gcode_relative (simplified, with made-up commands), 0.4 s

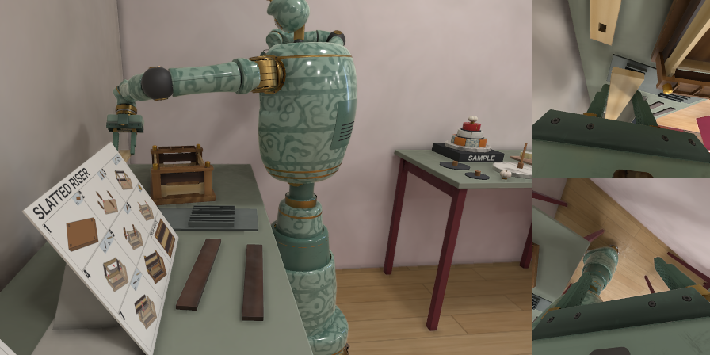R 361 -343 372, 0 -1 -100, -1 -100 1, 110. L 415 495 180, -35 40 -85, -75 -67 -1, 41. Base. Camera -615 1232 485, 51 -80 -31, -84 -55 4

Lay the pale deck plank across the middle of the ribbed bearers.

T2 G91 G1 X13.0 Y-88.4 Z0.8 A-0.3 B-0.3 C3.0 S31.4
